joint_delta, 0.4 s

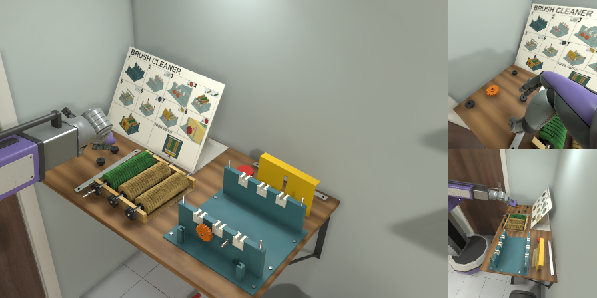R joints -9 80 91 37 -53 -9, 666 224 114, -22 49 -84, 96 25 -11, 58, tips 15 11 122, 23 84 123, 6 84 123, -8 32 78, -18 32 70. Torso joints 688. Base. Camera -12 -762 955, 66 47 -59, 61 -79 5

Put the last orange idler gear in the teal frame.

R410506545445512279501t500499500i500500500m500500500r500500499l500500500 B500500500
